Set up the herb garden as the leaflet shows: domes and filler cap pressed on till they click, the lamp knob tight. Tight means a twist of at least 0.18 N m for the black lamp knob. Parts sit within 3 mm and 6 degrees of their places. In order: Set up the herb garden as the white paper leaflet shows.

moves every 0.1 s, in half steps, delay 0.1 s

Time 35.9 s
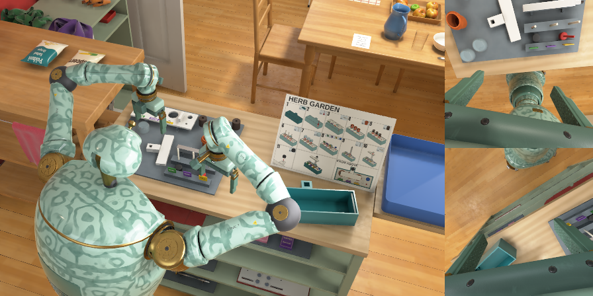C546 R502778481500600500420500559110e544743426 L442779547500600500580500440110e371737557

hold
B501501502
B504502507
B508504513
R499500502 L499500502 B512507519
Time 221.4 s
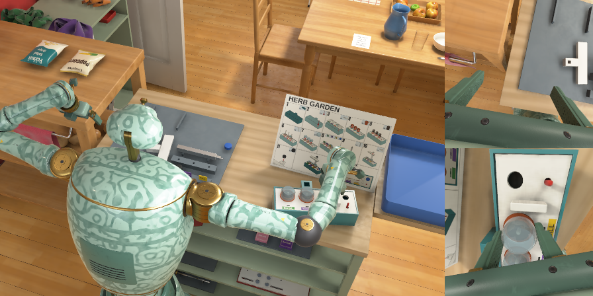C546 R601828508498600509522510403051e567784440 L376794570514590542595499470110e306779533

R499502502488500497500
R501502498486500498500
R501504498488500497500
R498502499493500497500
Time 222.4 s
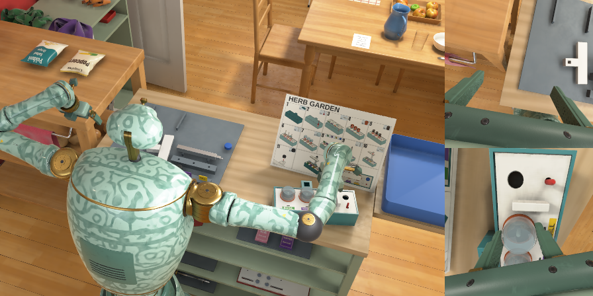C546 R601829508501600499522499402051e569784445 L376794570514590542595499470110e306779533

R501506498
R500504500
R500504500
R500504500499500502500
hold
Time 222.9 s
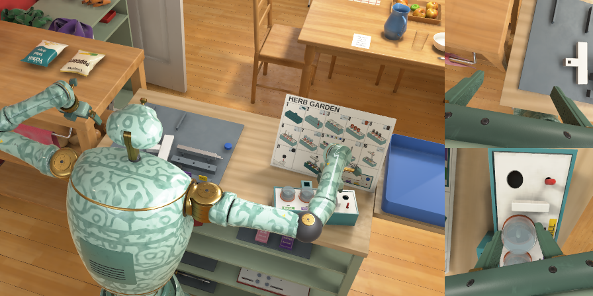C546 R601830508501600500522499402051e569784444 L376794570514590542595499470110e306779533

hold
R500508500
R500512500
R501516498
R501520498
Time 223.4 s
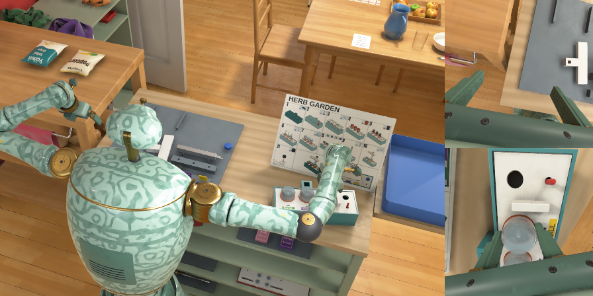C546 R601830508501600500522499402051e569784445 L376794570514590542595499470110e306779533

R501522498
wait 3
R500512500
R500504500
R500502500
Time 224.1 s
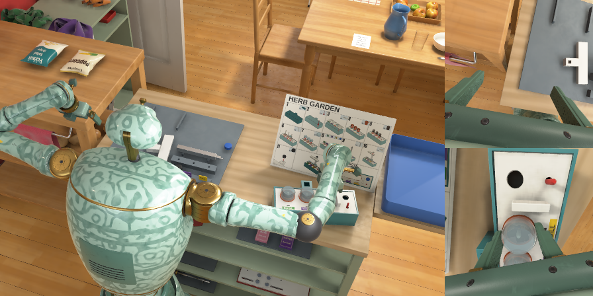C546 R601830508501600499522499402051e569784445 L376794570514590542595499470110e306779533

hold
hold
R501502498500500500511
hold
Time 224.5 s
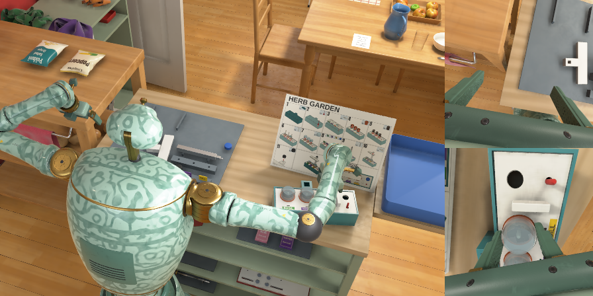C546 R601830508501600499522499402054e569784445 L376794570514590542595499470110e306779533

hold
hold
R498482499
R498452499
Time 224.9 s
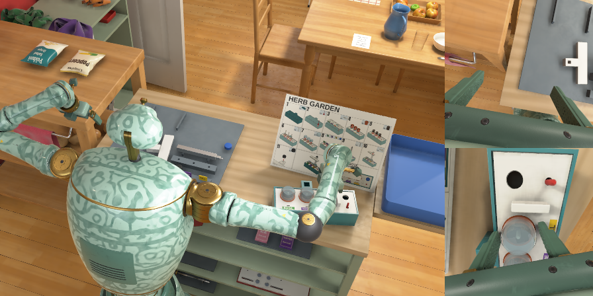C546 R601830508501600499522499402062e569784444 L376794570514590542595499470110e306779533

R483434503500496500500
R453436511500488500500
R425454519500480500500
R407476521500474500500
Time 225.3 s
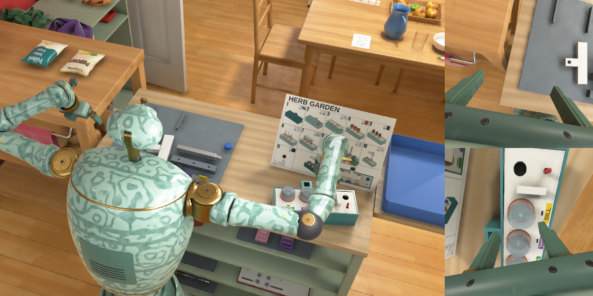C546 R595817510501600500527499404062e569783445 L376794570514590542595499470110e306779533

R397492523499472502500
R393498526499472502500
R393500526499472502500
R393502526499472502500
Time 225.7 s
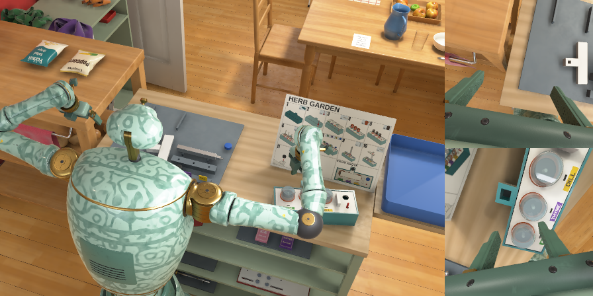C546 R573815515501600500546499411062e569782446 L376794570514590542595499470110e306779533

R392502525499470502500
R394504524499470502500
R394510524499472502500e510500555
R394518524499472502500e507496561
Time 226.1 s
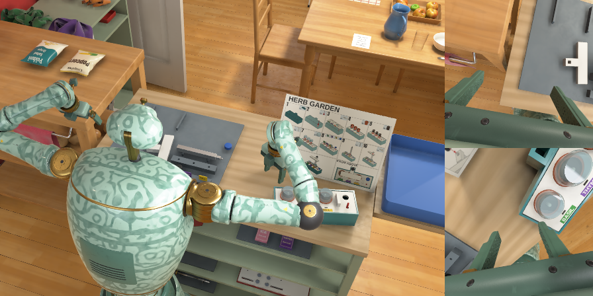C546 R551816521501600500564499423062e571783454 L376794570514590542595499470110e306779533

R396522525499472502500
R396522525501472503500
R396522525501472503500
R395522527499472502500
